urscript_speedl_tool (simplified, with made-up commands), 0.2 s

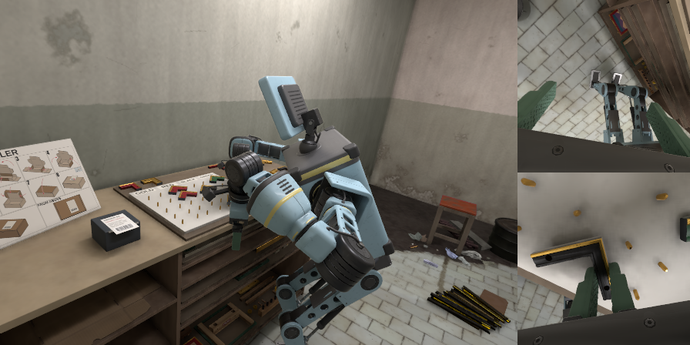R -37 570 1249, 0 100 0, -7 0 100, 15. L -11 443 747, -1 97 26, -1 -26 97, 110. Base. Camera 1486, 4 34 94, 99 -11 0

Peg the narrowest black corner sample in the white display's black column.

right: speedl(in_tool([-0.003, -0.002, 0.044, 0.00, 0.00, 0.00]), a=5)
right: rq_move(255)
left: speedl(in_tool([0.000, 0.000, 0.000, 0.00, 0.00, 0.00]), a=5)
left: rq_move(0)
set_base([0.000, 0.000, 0.00])
